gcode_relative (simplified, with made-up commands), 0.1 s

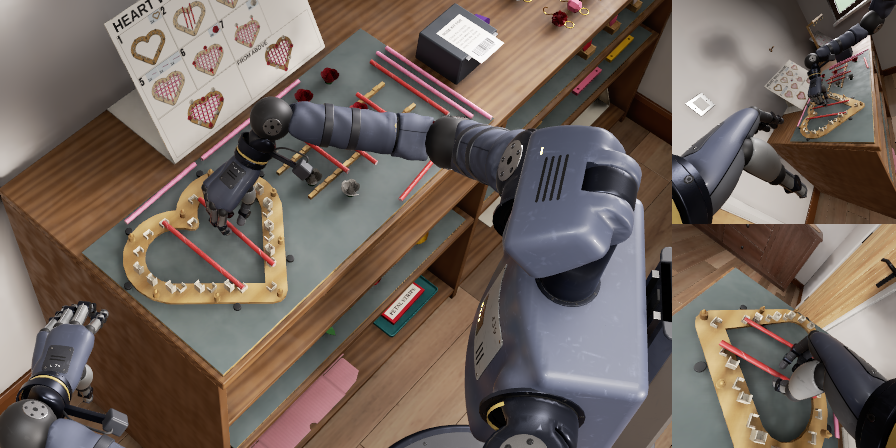R 538 -318 41, -2 2 -100, 63 77 0, 6, tips 15 32 125, 16 62 125, 7 43 74, -10 40 66, -21 39 60. L 660 70 248, -3 -40 -91, -5 91 -40, 96, tips 15 12 123, 21 -106 124, 4 -106 125, -13 -107 122, -28 -104 102. Camera 296 711 1621, 3 -56 -83, -99 -14 5

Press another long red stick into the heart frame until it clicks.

T1 G91 G1 X-0.5 Y0.5 Z-3.2 A0.2 B-0.3 C-0.3 S6.2
